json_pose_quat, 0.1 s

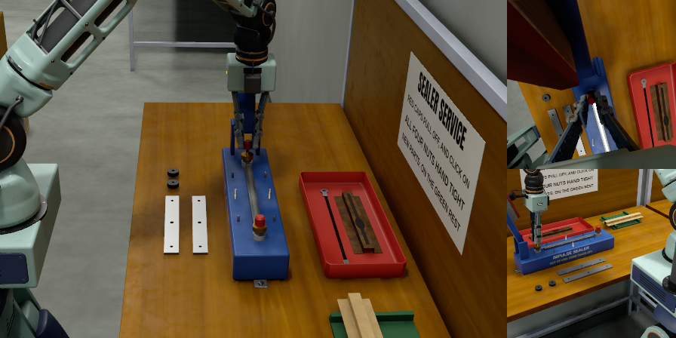R 462 347 124, 0 7 -100, 100 0 0, 16. Base. Camera 324 -1057 806, 9 88 -47, 100 -9 4
{"arm": {"position": [0.462, 0.347, 0.124], "rotation": [0.021, -0.707, -0.706, -0.025], "gripper": 0.016}, "base": [0.000, 0.000, 0.000]}

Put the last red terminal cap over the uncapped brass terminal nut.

{"arm": {"position": [0.462, 0.347, 0.123], "gripper": 0.000}}
